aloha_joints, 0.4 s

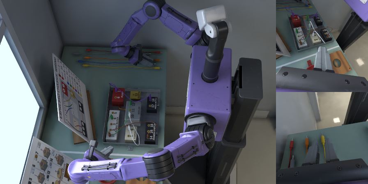R joints 117 23 7 90 121 101 152, 345 -345 53, -80 -7 -59, -9 100 0, 19. L joints 148 43 1 93 38 -105 84, 427 292 238, -35 -74 -57, -91 42 0, 0. Torso joints 702. Base. Camera 164 906 1624, 11 -55 -83, -99 -15 -3
[2.587, 0.754, 0.025, 1.624, 0.657, -1.825, 1.472, 0.00, 2.044, 0.393, 0.117, 1.570, 2.116, 1.760, 2.657, 0.21, 0.702, 0.000, 0.000, 0.000]

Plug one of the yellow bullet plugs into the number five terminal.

[2.589, 0.754, 0.024, 1.625, 0.656, -1.824, 1.471, 0.01, 1.936, 0.402, 0.118, 1.572, 2.122, 1.712, 2.689, 0.21, 0.702, 0.000, 0.000, 0.000]
